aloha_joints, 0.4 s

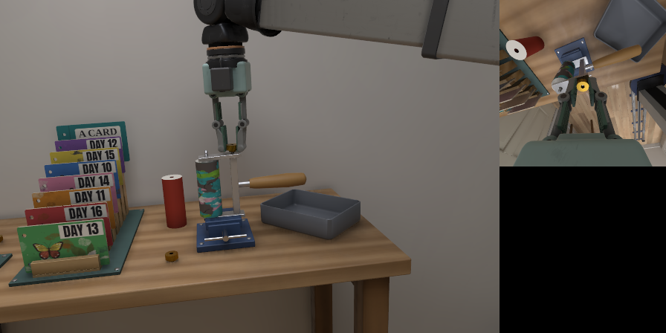R joints -42 101 221 220 0 -101 -120, 705 594 175, 0 0 -100, -31 -95 0, 20. Torso joints 542. Camera 10 642 299, 97 -11 -24, -12 -99 -6
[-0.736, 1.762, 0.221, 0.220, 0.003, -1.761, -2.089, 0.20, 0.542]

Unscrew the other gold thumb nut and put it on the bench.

[-0.736, 1.765, 0.221, 0.221, 0.003, -1.766, -2.693, 0.00, 0.542]
